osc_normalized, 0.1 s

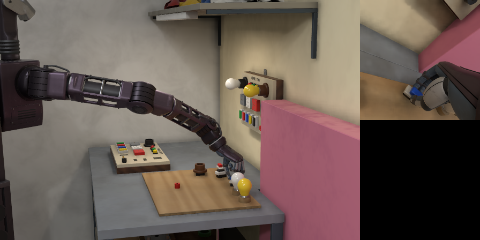R 555 -535 41, 0 0 -100, 47 -88 0, 10, tips 13 26 104, 19 49 105, 5 48 105, -8 34 53, -18 33 48. Base. Camera -833 -1565 564, 72 67 -18, 68 -74 -2

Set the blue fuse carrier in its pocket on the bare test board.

[-0.003, 0.000, 0.013, 0.000, 0.000, 0.000, 1.00, 0.000, 0.000, 0.000, 0.000, 0.000, 0.000, 0.000, 0.000, 0.000, 0.000, -0.001, -0.008, 0.000, 0.006, -0.005, 0.000, 0.000, 0.000]
